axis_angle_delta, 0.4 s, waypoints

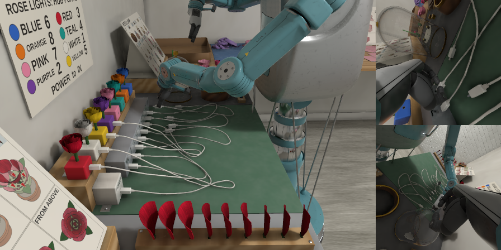R 399 -220 257, 24 -1 -97, 0 100 -1, 9, tips 18 30 106, 18 64 108, 6 44 74. L 543 -35 34, 45 6 -89, 0 100 7, 2, tips 18 -33 107, 19 -56 108, 7 -44 64. Base. Camera 383 1013 512, 3 -88 -48, -100 -2 -3

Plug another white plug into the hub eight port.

right position: 0.0 0.0 0.0; gripper: 0.9; thumb: 0.0 0.0 0.0; index: -0.1 0.0 0.0; middle: 0.0 0.0 0.0
left position: 0.5 0.1 -0.6; rotation: -0.23 -0.97 0.08 0.2; gripper: 0.0; thumb: 0.2 -2.1 -1.4; index: 0.4 1.9 -1.4; middle: 0.0 -0.1 -0.1
